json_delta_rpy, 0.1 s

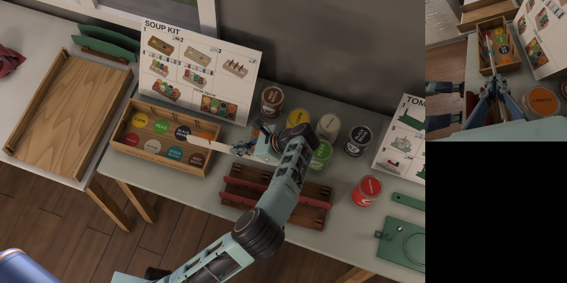R 552 -86 154, 3 68 -73, 100 -4 0, 3. Camera -12 -242 1575, 37 15 -92, 26 -96 -6

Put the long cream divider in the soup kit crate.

{"arm": {"position": {"x": 2.7, "y": 24.0, "z": -0.9}, "rotation": {"roll": -0.1, "pitch": 0.0, "yaw": -0.3}, "grip": 0.00}}
